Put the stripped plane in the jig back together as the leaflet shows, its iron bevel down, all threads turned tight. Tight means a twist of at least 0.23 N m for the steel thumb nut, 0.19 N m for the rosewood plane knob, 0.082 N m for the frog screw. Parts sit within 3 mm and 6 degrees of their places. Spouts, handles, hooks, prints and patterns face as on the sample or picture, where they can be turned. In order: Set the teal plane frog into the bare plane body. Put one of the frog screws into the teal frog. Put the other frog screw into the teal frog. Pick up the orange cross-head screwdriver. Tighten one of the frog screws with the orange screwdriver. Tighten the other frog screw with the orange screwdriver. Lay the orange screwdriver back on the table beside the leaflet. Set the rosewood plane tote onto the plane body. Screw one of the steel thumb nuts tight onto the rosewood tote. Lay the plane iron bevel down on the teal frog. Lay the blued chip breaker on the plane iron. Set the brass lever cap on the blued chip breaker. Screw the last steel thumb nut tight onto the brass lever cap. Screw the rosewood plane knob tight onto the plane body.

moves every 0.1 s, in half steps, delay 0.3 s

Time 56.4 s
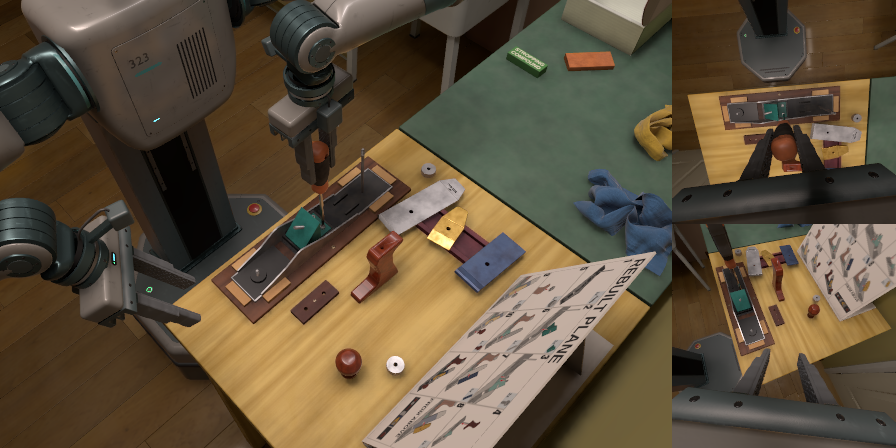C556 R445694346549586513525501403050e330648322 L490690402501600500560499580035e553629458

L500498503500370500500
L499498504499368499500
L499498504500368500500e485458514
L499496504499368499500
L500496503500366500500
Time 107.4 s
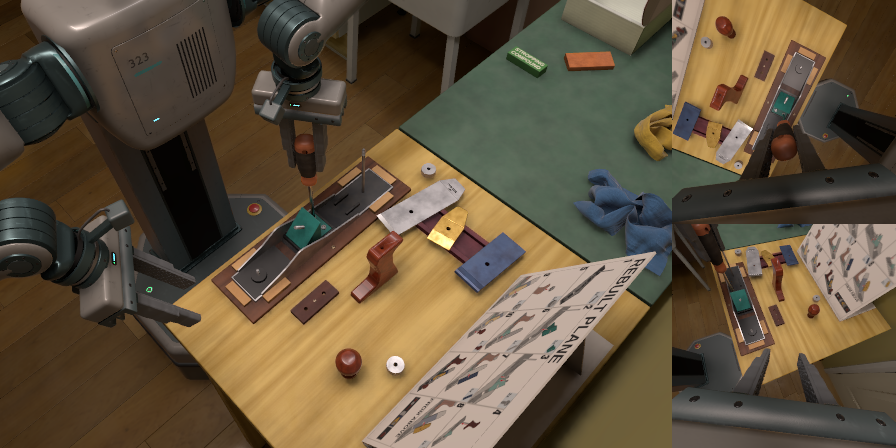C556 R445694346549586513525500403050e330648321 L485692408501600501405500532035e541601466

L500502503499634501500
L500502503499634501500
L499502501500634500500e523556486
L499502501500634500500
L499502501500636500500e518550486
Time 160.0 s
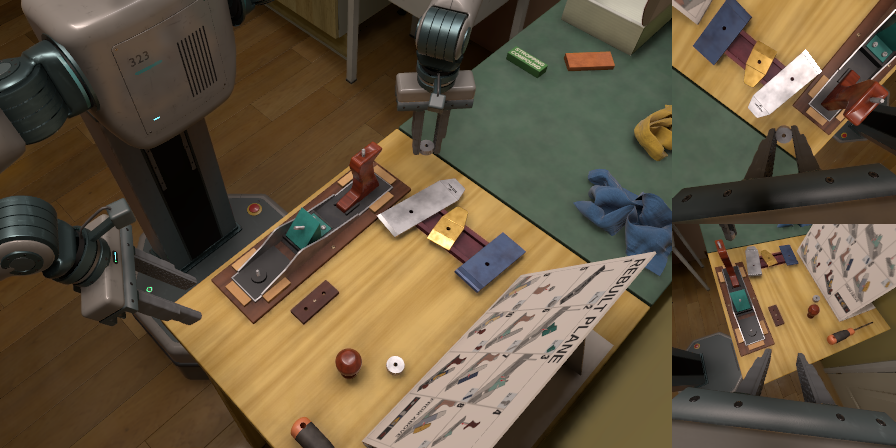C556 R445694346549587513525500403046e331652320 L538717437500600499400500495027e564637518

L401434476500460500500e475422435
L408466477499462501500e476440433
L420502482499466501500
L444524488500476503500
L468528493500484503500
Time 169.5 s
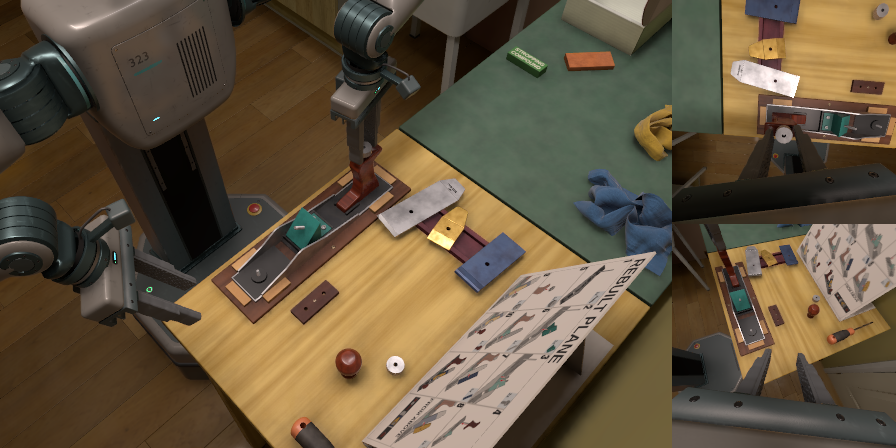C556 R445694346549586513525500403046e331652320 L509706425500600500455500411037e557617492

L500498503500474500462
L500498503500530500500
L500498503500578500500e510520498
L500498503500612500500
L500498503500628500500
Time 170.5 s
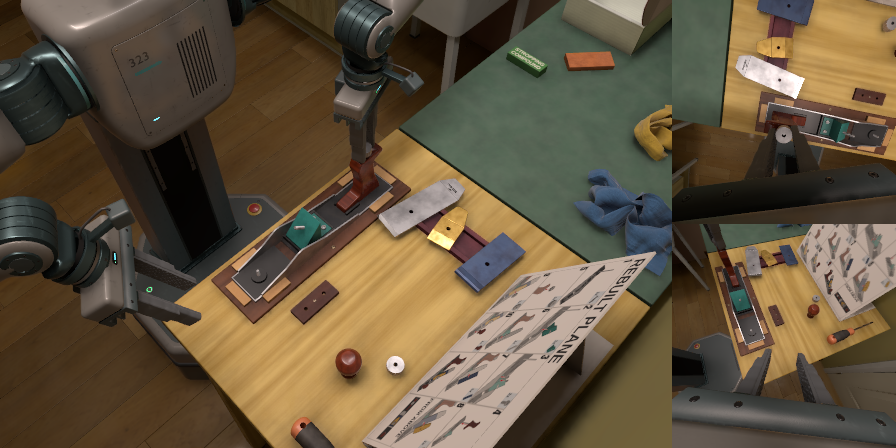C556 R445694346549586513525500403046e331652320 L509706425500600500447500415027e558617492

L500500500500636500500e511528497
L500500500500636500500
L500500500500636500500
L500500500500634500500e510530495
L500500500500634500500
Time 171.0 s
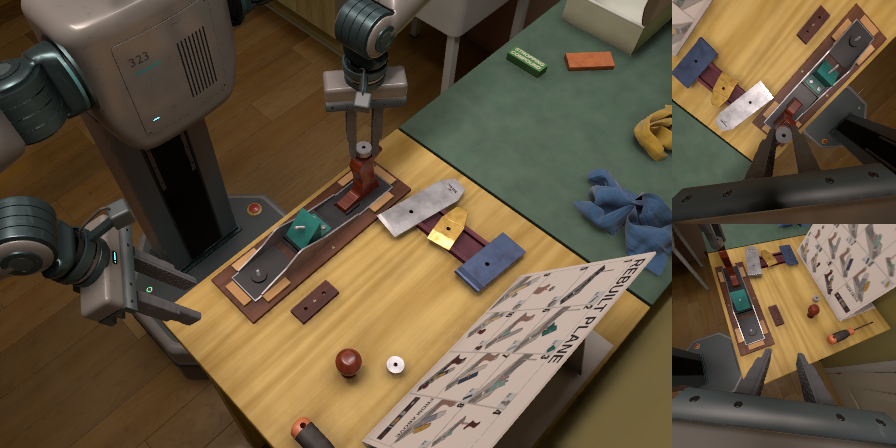C556 R445694346549587513525500403046e331652320 L509706426500600500400500503027e560624492

L499500501500634500500
L499500501500636500500e507526493
L499500501500636500500
L497500500499636499500
L497500500499634499500e507526493
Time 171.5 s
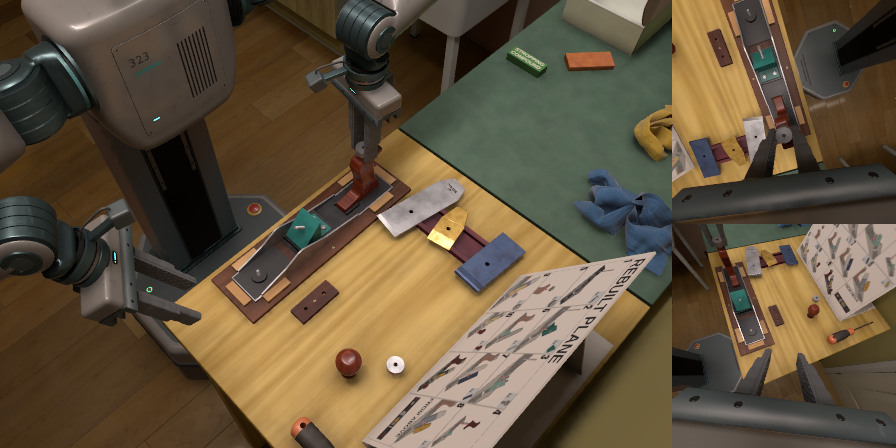C556 R445694346549587513525500403046e331652320 L509706425500600500452500588027e563631491

L497500500499634499500
L497500500499634499500
L499500501499636499500e502524491
L499500501499636499500
L499500501499634499500
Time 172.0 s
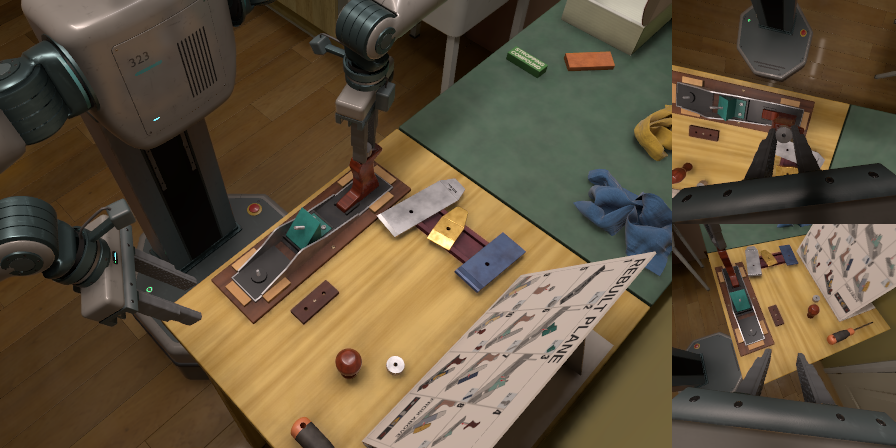C556 R445694346549587513525500403046e331652320 L509706425500600500552500586027e564636490

L499500501499628499500e502524491
L499500501499616499500
L499500501499578499500
hold
hold
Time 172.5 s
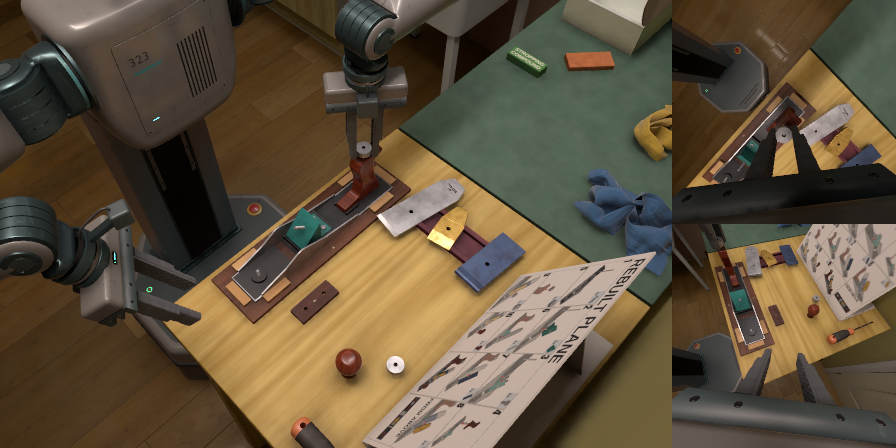C556 R445694346549586513525500403046e331652320 L509706425500600500600500500027e565642489

L499500501499502499500
hold
L499500501499494499510
L499500501499460499500
L500500503500422500500e496484502
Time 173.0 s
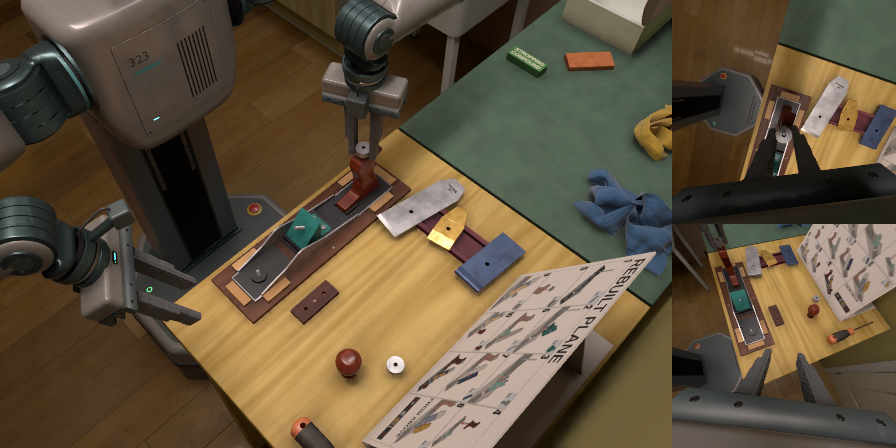C556 R445694346549586513525500403046e331652320 L509706425500600500594500466027e565643488

L500498503500390500500
L500498503500374500500
L500498503499366499500e496478504
L500498503497364500500
L500498503497364500500e493472507
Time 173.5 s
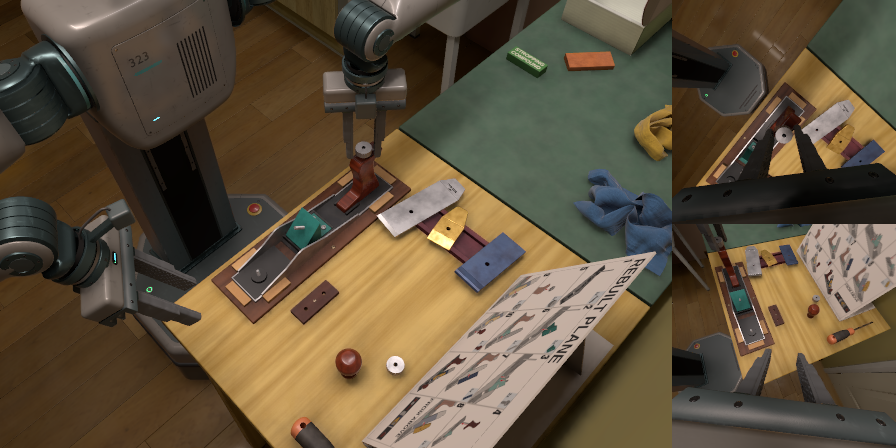C556 R445694346549586513525500403046e331652320 L509706425500600500599500514037e565641488

L500498503499366501500
L500498503500366500500e495474503
L500498503499366501500
L500498503499366501500e492474506
L499500504499364501500
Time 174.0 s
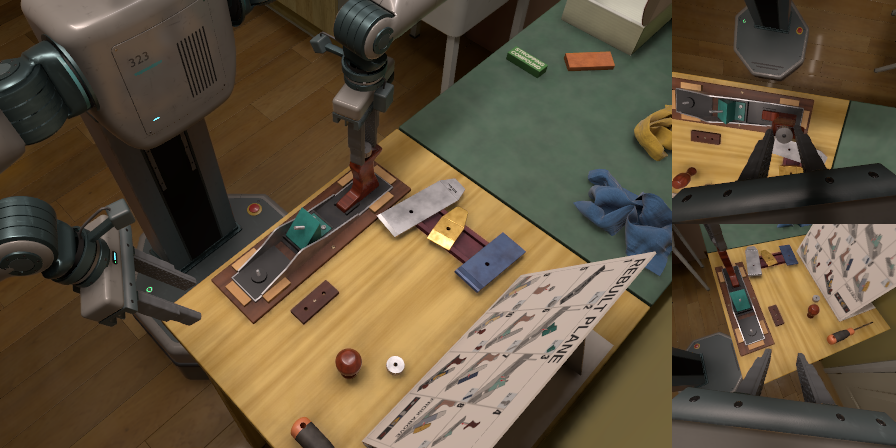C556 R445694346549586513525500403046e331652320 L509706425501600499548500588037e564636490

L497498503500364500500
L497498503500366500500e492472500
L499498501500366500500
L500498503499366501500
L499498501497366500500e492474503
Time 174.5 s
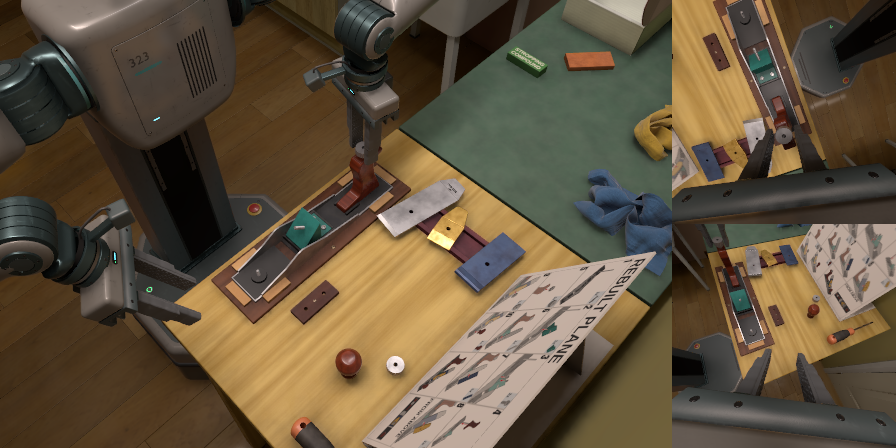C556 R445694346549587513525500403046e331652320 L509706425500600500439500579037e562630491

L500498503499366499500
L499498501500364500500e487468499
L497500503500364500500
L499498501499364501500
L499498501500366500500e487470499
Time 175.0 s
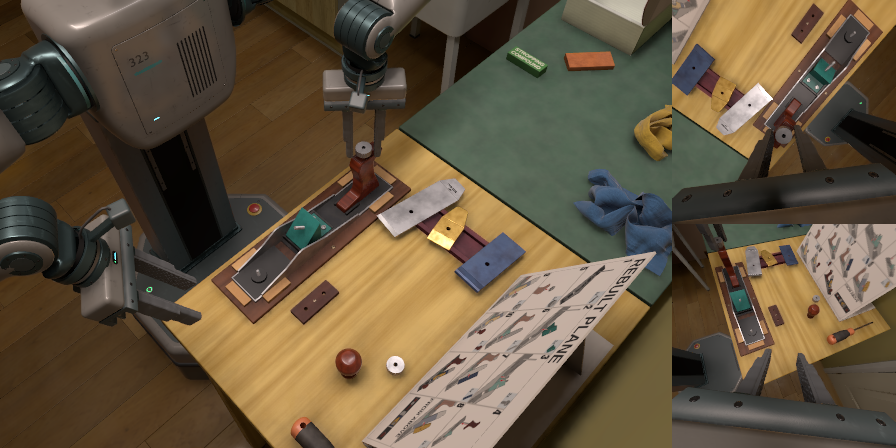C556 R445694346549586513525500403046e331652320 L509706425501600500401501488037e560624491

L500498503500366500500
L500498503500366500500
L499498501499372499500e486468498
L499498501499384499500
L500500503500422500500
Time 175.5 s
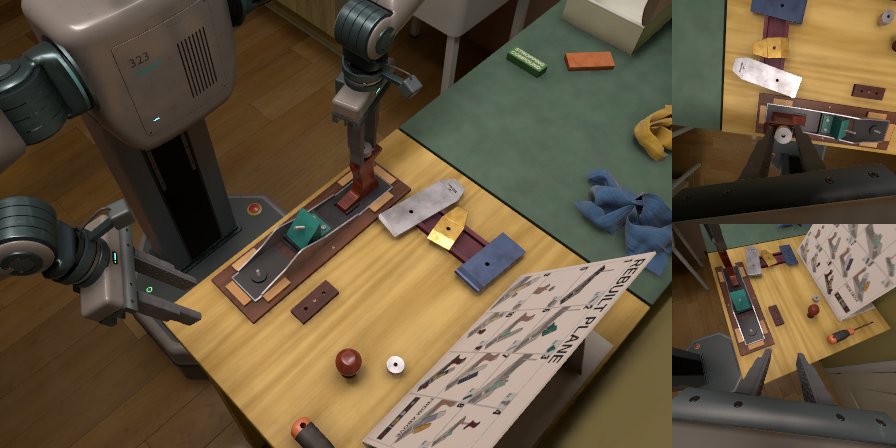C556 R445694346549587513525500403046e331652320 L509706425500600500461500408037e557617492

L500500503500468500463
L500500503500530500500e504506501
L500498503500578500500
L500498503500612500500
L500498503500626500500e517534499
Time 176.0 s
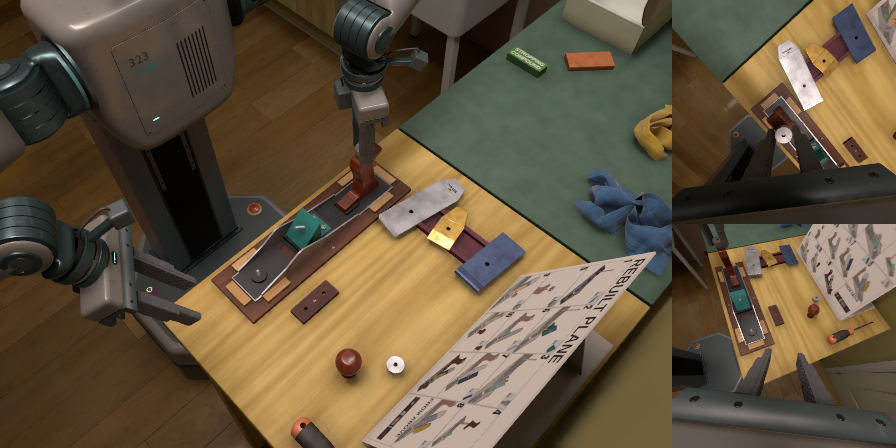C556 R445694346549586513525500403046e331652320 L509706425500600500522500402026e555612491

L500498503500634500500
L500498503500634500500e514534496
L500498500500636500500
L500498500500634500500e511528497
L500498500500634500500
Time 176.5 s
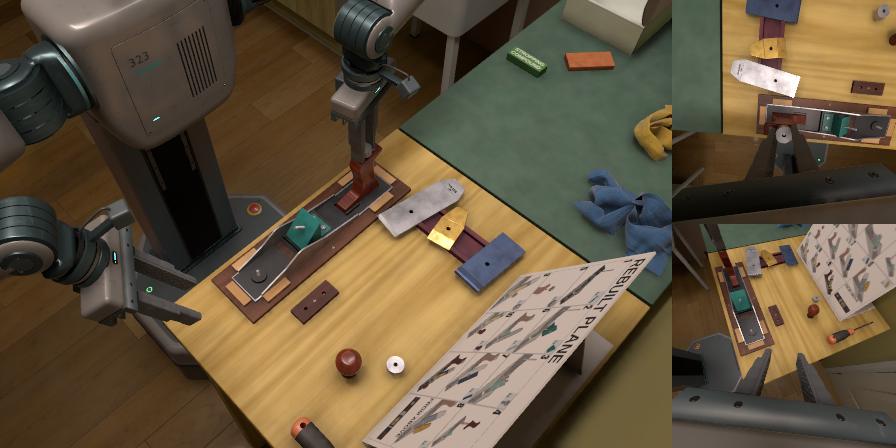C556 R445694346549586513525500403046e331652320 L509706426500600500438500421026e558618492

L500498500501634499500
L500498500501636499500e511528494
L500498500500636500500
L500498500499636499500e507524495
L500498500499634499500
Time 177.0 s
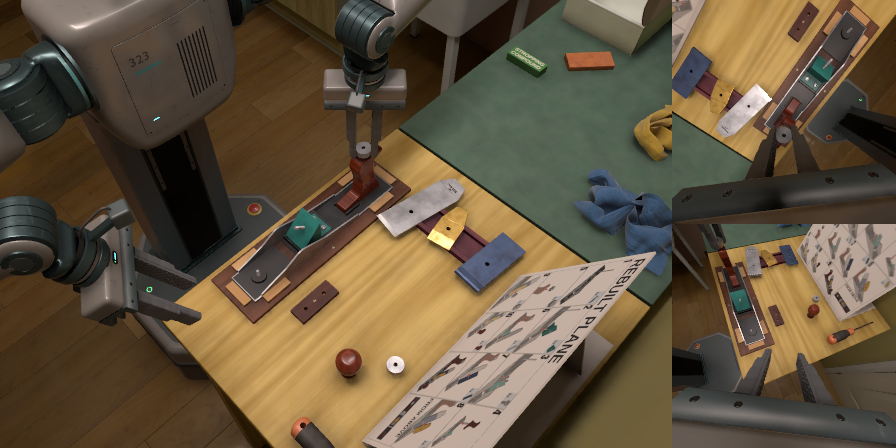C556 R445694346549587513525500403046e331652320 L509706426500600500401500513026e561625492

L499498499499634499500
L497498500500634497500e508526491
L497498500499636499500
L497498500499636499500e505522494
L497498500499636499500
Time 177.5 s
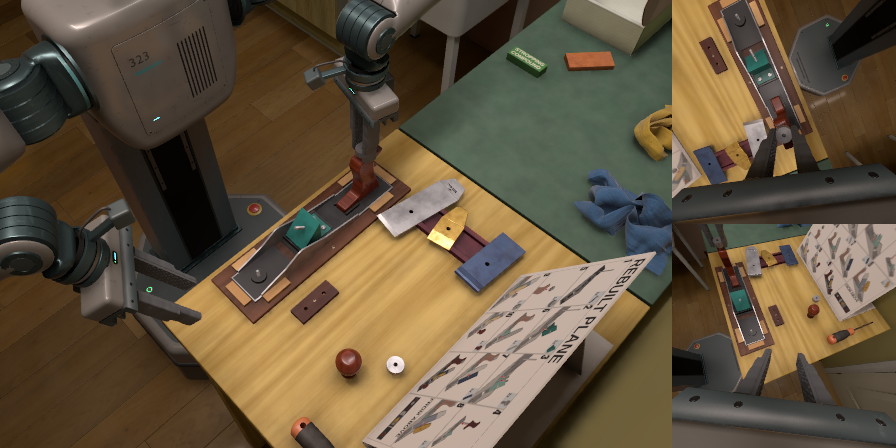C556 R445694346549587513525500403046e331652320 L509706425500600500461500592026e563631491

L497500500499634499500e504522493
L499500501499634499500
L499500501499634499500e504526493
L499500501499636499500
L499500501499634499500e504524493
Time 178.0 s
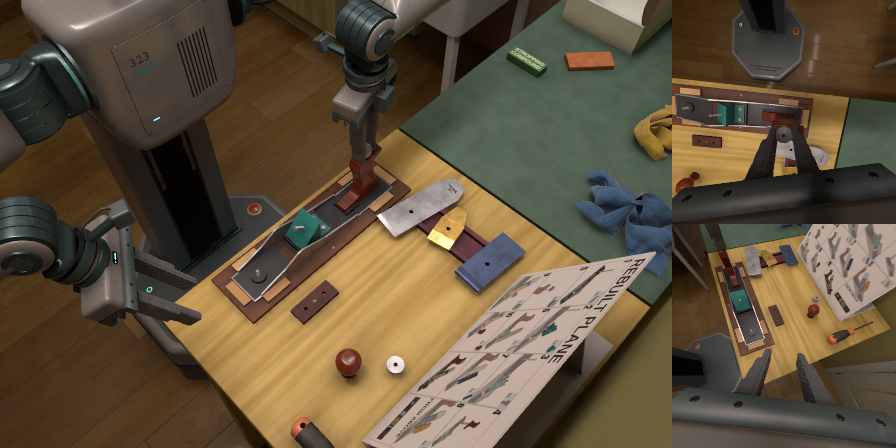C556 R445694346549587513525500403046e331652320 L509706425500600500560500580026e564636490

L499500501499628499500
L499500501499616499500e504516498
L499500501499578499500
L499500501499540499500
hold
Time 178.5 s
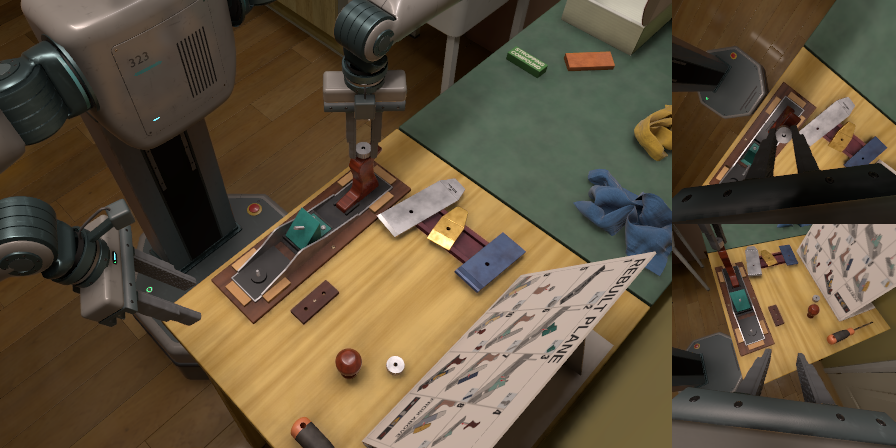C556 R445694346549586513525500403046e331652320 L509706425500600500600500491026e565642488

hold
hold
L500498503499460499512
L500498503499418499500
L500498503499384499500e499482507
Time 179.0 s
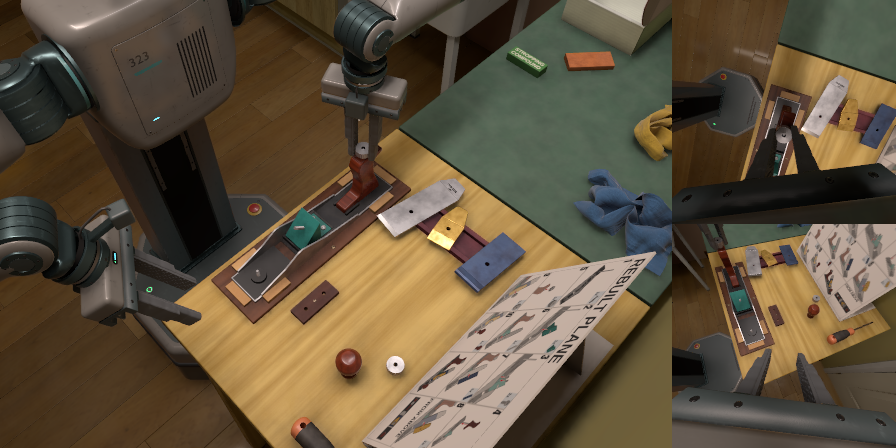C556 R445694346549586513525500403046e331652320 L509706425500600500594500465026e565643488

L500498503499372501500
L500498503499366501500e495478506
L500500503499366501500
L500500503500366500500e495476503
L500498503500366500500
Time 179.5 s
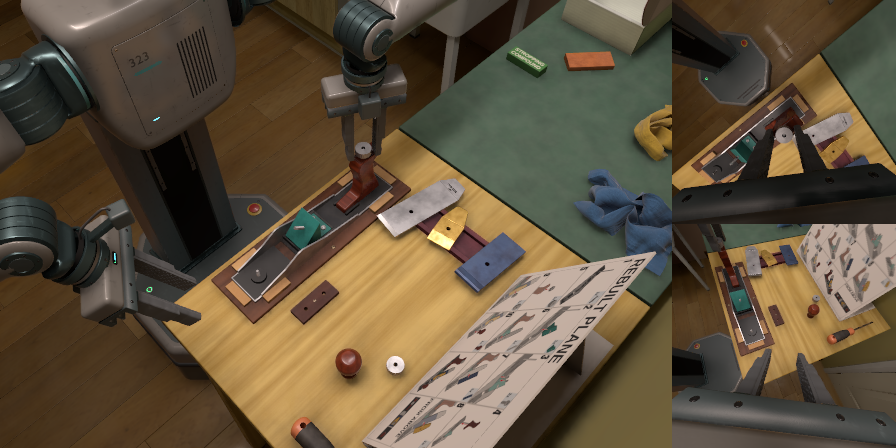C556 R445694346549586513525500403046e331652320 L509706425501600500597499524038e565640489

L500498503500364500500e495472506
L499498501497364500500
L497498503497366500500
L497498503499366501500e493476505
L500498503500366500500
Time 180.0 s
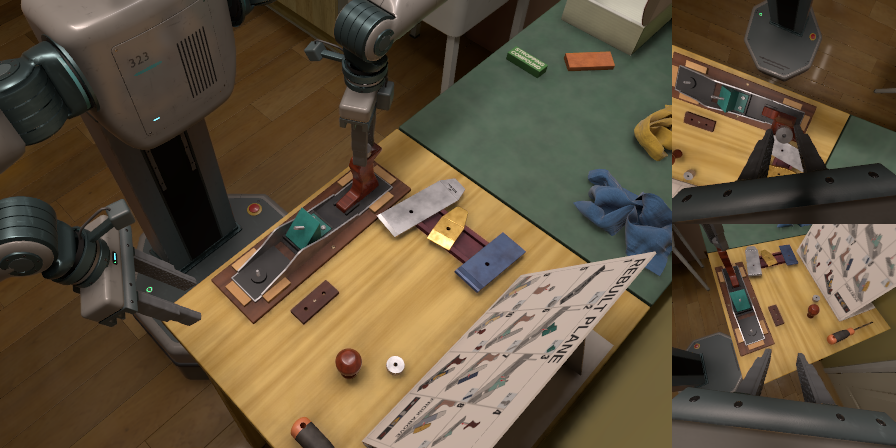C556 R445694346549586513525500403046e331652320 L509706425500600500518500598038e564635490

L500498503500364500500e492470503
L500498503500364500500
L497498503499366501500e492474503
L499498501499366501500
L499500501500366500500e492474500
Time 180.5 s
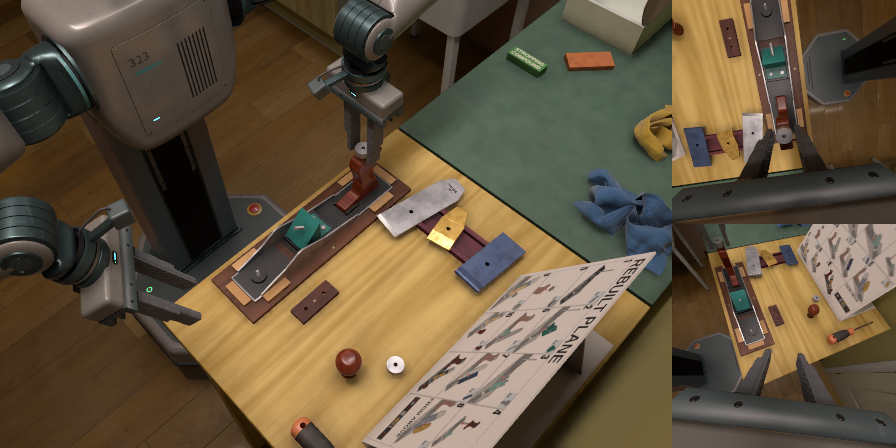C556 R445694346549587513525500403046e331652320 L509706425501600500424500565038e562629490

L500500503499364499500
L500498503499364499500e487470502
L499498501499366499500
L499498501499366501500e486468501
L499498501499366501500
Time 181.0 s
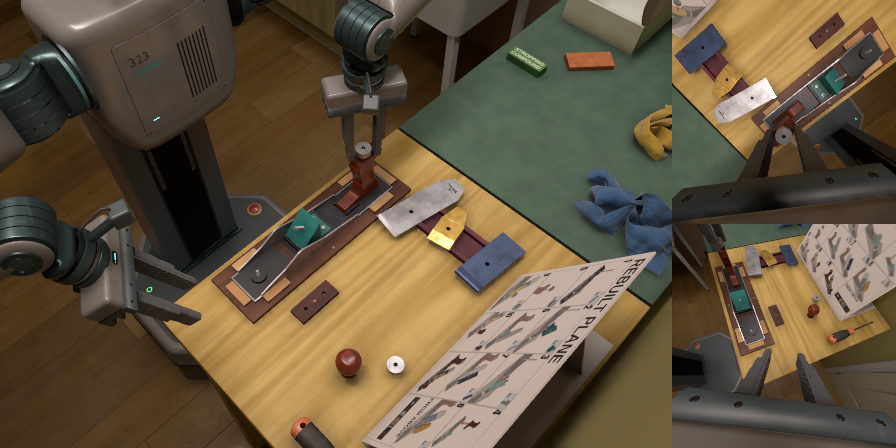C556 R445694346549587513525500403046e331652320 L509706425500600500406500467038e560623491

L500498503499366501500
L500498503500372500500e484470497
L499498501500384500500
L499498501500422500500
L499498501500468500462
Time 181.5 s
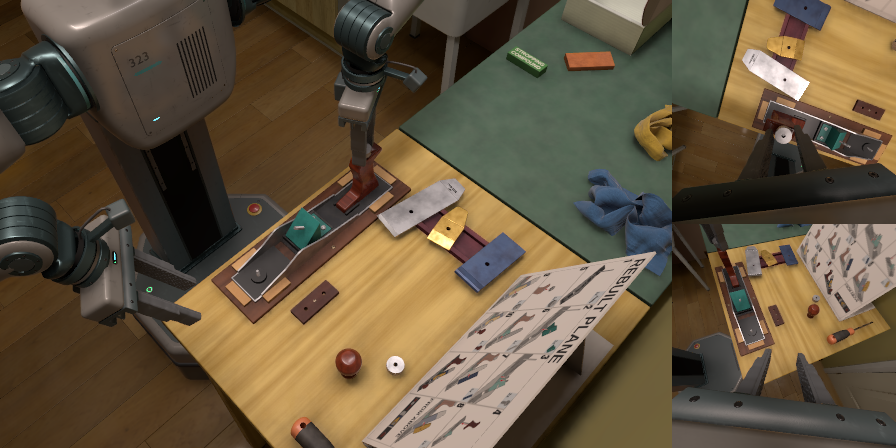C556 R445694346549586513525500403046e331652320 L509706425500600499480499402038e557616492

L500500503500528500500
L500500503500578500500e510520498
L500500503500612500500
L500500503500628500500
L500500503500632500500e515532498
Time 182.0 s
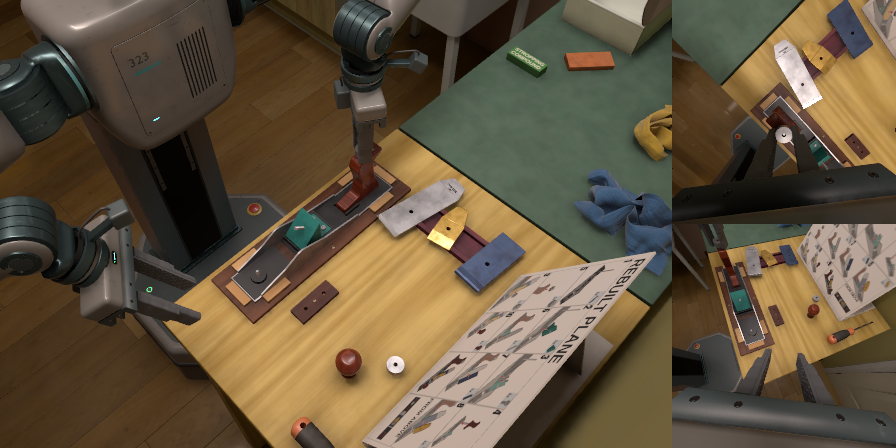C556 R445694346549586513525500403046e331652320 L508706425500600500512500401027e555613491

L501500501500634500500
L501500501501634499500
L501500501501636499500e512532492
L500500500501636499500
L500500500501634499500e511526494
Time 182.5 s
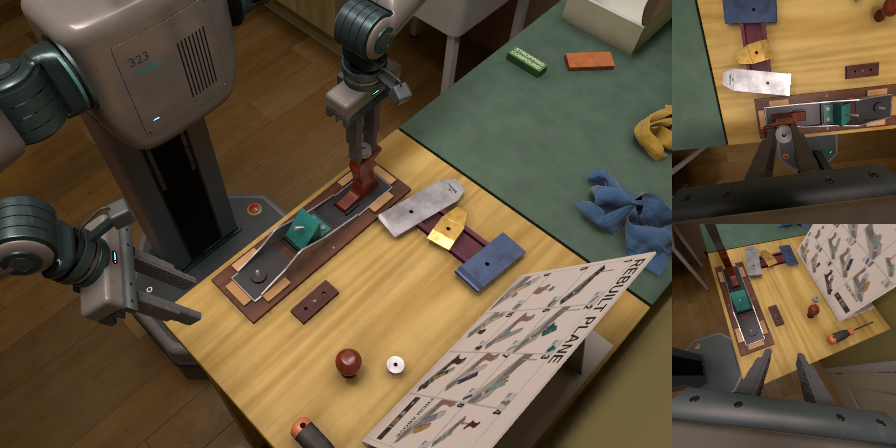C556 R445694346549586513525500403046e331652320 L509706425500600500424500435027e558619492

L500500500499634499500
L500500500499634499500e508526497
L500500500499636499500
L500500500499636499500
L499500499499636499500e508526494
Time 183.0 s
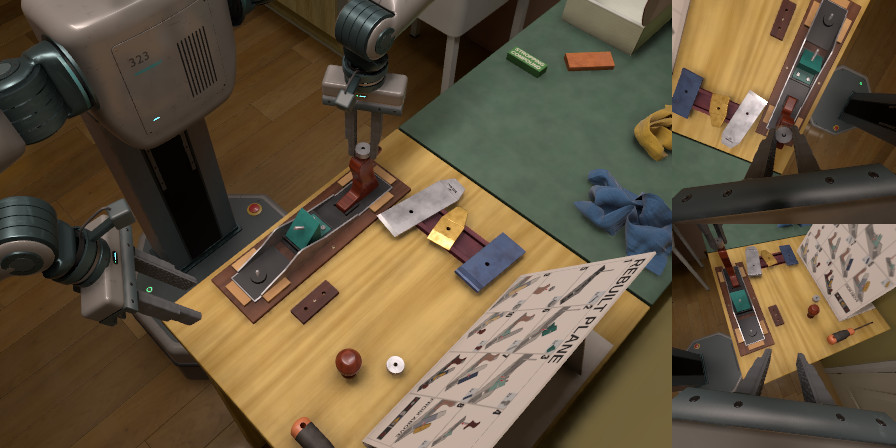C556 R445694346549587513525500403046e331652320 L509706426500600500406500533027e561626491

L497500500499634499500
L497500500499634499500
L497500500499634499500e505528491
L497500500499636499500
L497500500499636499500e505524494
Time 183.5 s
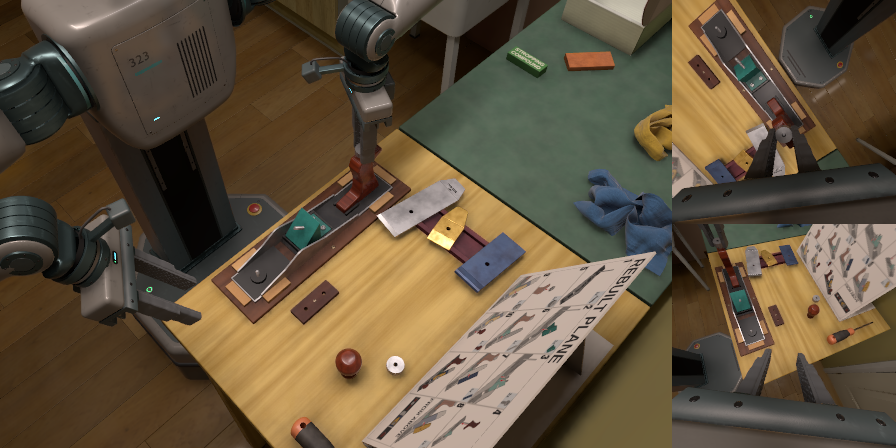C556 R445694346549587513525500403046e331652320 L509706425500600500481500598027e563632490

L499500501500636500500
L497500503500634500500e504524493
L497500503500634500500
L497500503500634500500e505522497
L497500503500628500500
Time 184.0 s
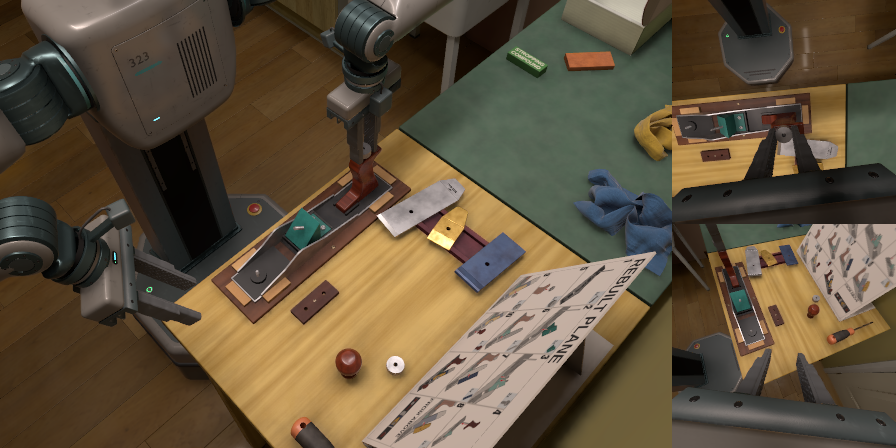C556 R445694346549586513525500403046e331652320 L509706425500600500575500566027e564638489

L499500504500616500500
L500500503500578500500
L500500503500540500500
hold
hold
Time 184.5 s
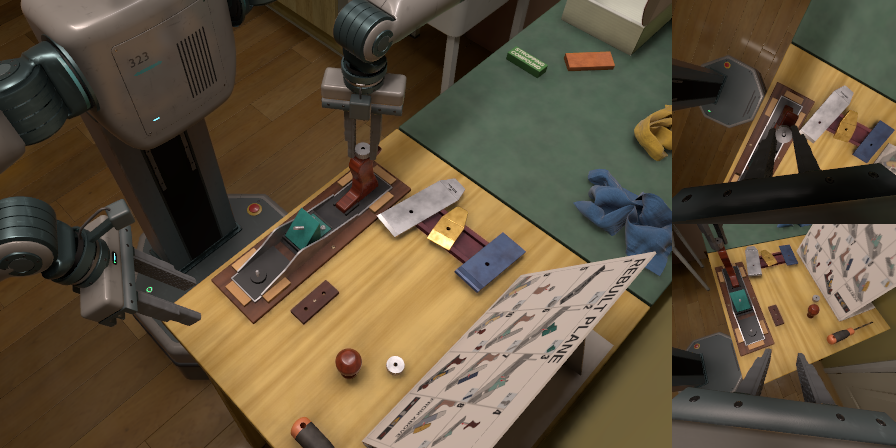C556 R445694346549586513525500403046e331652320 L509706425500600500597500475027e565643488

hold
L500500503500460500510e497488500
L500500503500418500500
L500500503500384500500
L500498503500372500500e496478504
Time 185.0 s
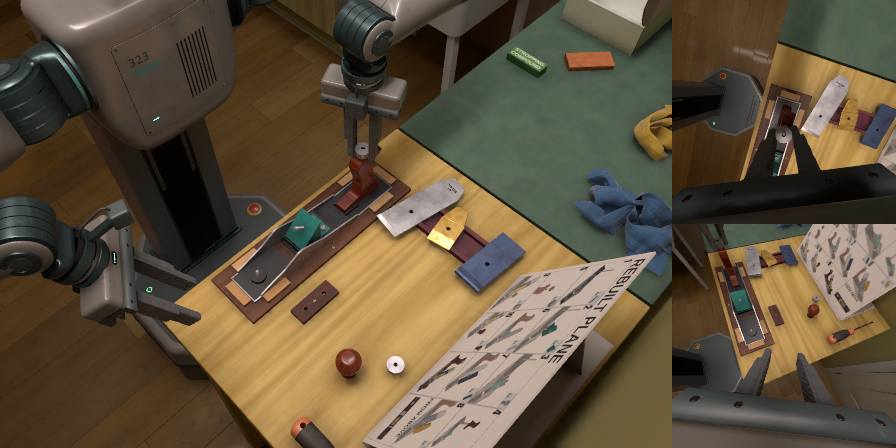C556 R445694346549586513525500403046e331652320 L509706425500600500594500466027e565644488

L500498503500368500500
L500498503499366499500e496472507
L500498503497366500500
L500498503497366500500
L500498503499364501500e495478506
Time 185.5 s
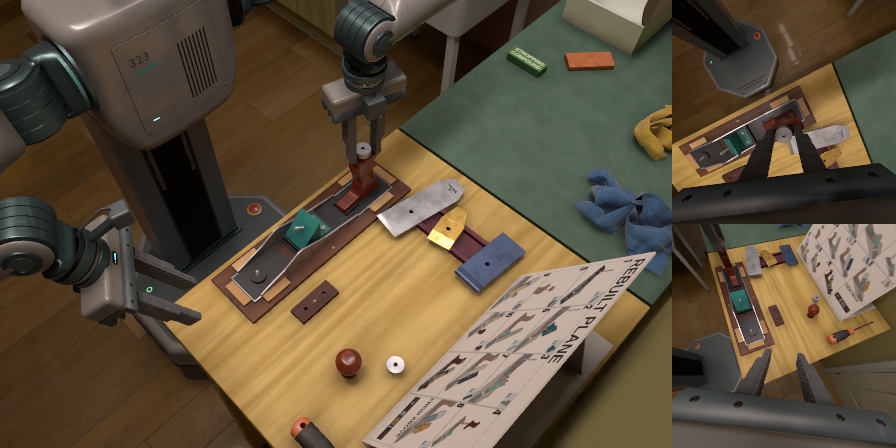C556 R445694346549587513525500403046e331652320 L509707425500600500585500553037e565640488

L497500503499364501500
L499498501500364500500e493472502
L497498503500366500500
L500498503500366500500e492474500
L499500504499366501500
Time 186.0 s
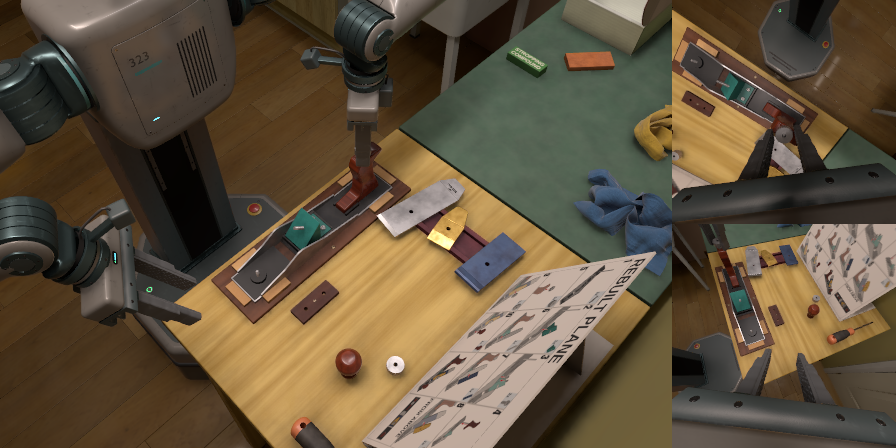C556 R445694346549587513525500403046e331652320 L509707425500600500497500600037e564634490

L500498503499366501500e492474506
L499498504499366501500
L499498501500366500500
L499498501499364499500e490472499
L499498501499364499500
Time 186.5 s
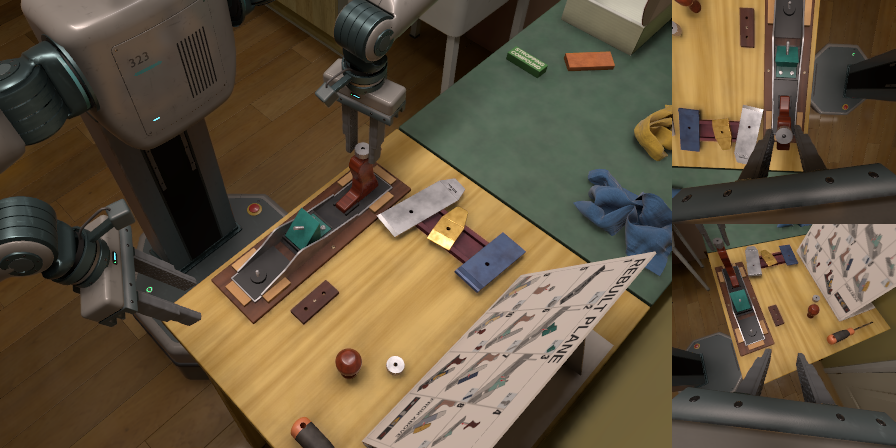C556 R445694346549586513525500403046e331652320 L509707425500600500412500548037e562629491

L500498503499364499500e487468502
L499500501499366501500
L499498501499366501500e486468501
L499498501500366500500
L500498503500366500500
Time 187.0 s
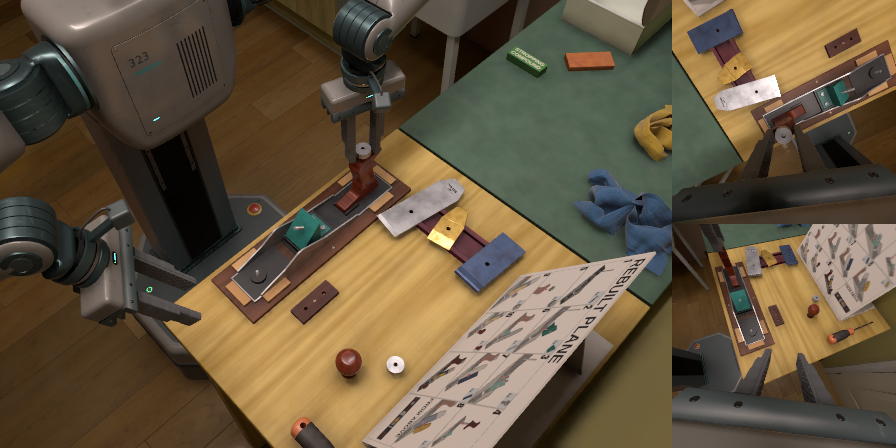C556 R445694346549587513525500403046e331652320 L509707425501600500415500448037e560622491

L500498503500372500500e486472498
L500498503500384500500
L500498503500422500500
L499500501500468500463
L499500501500530500500
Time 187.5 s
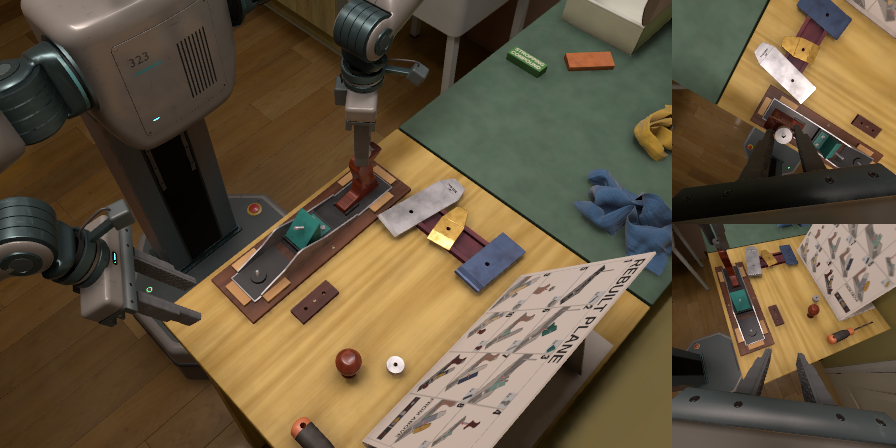C556 R445694346549587513525500403046e331652320 L509707425500600500499500400037e556615491

L500500503500578500500e510518498
L500500503500612500500
L500500503500628500500
L500500503500634500500e515534498
L500500503500634500500
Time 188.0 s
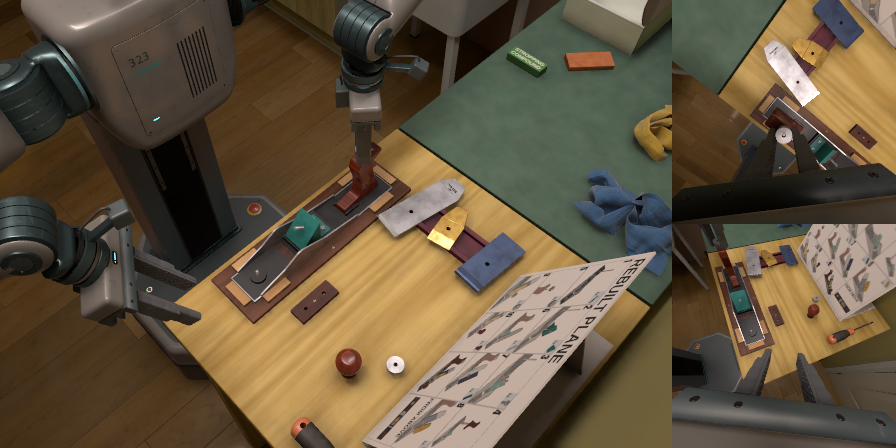C556 R445694346549586513525500403046e331652320 L509707425500600500495500400028e556614491

L500500503500634500500
L500500503500634500500e511532497
L499500501500636500500
L500500500500636500500
L500500500500634500500e510528495
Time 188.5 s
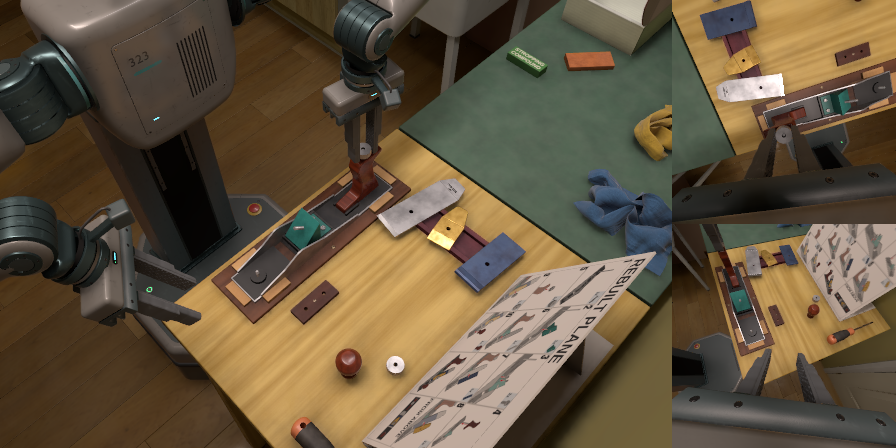C556 R445694346549586513525500403046e331652320 L509707425500600500412500452028e559621491

L500500500500634500500
L499500501501634499500
L499500501501636499500e509528492
L499500501499636499500
L499500501499636499500e504522493
